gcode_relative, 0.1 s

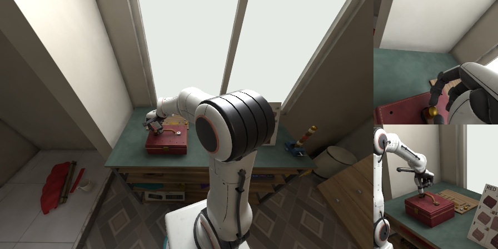R 629 150 125, 2 1 -100, 93 37 3, 1, tips 14 49 155, 36 81 158, 9 63 99, -14 59 88, -31 58 79. Base. Camera 21 132 709, 70 -22 -67, -30 -95 0

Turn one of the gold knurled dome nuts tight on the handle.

G91 G1 X0.0 Y0.0 Z0.0 A0.0 B0.0 C0.0 S0.0
M100 (thumb) 1.7 -0.4 -0.5
M100 (index) -1.9 0.8 -0.3
